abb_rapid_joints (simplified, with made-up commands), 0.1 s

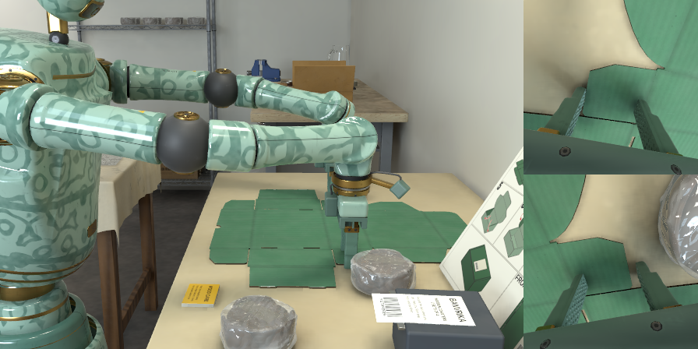R joints 95 15 -82 42 -127 102 -5, 684 -176 16, 0 9 -100, -2 -100 -9, 61. L joints 101 12 -100 38 129 -94 54, 687 164 15, 0 -8 -100, 0 -100 8, 60. Torso joints 210. Base. Camera 555 -1176 418, -3 97 -25, 100 3 0
T_ROB_R: MoveAbsJ [95.2,15.4,-82.3,42.0,-126.8,102.2,-4.7], v10, fine, tool0;
T_ROB_R: g_MoveTo 60.7;
T_ROB_L: MoveAbsJ [101.1,12.2,-100.1,38.4,129.1,-94.3,53.6], v10, fine, tool0;
T_ROB_L: g_MoveTo 60.4;
Set_torso [210.0];
Set_base [0.0,0.0,0.0];

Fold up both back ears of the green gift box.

T_ROB_R: MoveAbsJ [94.9,15.2,-81.6,42.0,-126.3,101.6,-4.6], v60, fine, tool0;
T_ROB_R: g_MoveTo 60.0;
T_ROB_L: MoveAbsJ [100.9,12.2,-99.9,38.6,129.0,-93.8,53.5], v30, fine, tool0;
T_ROB_L: g_MoveTo 60.0;
Set_base [0.1,0.2,0.0];
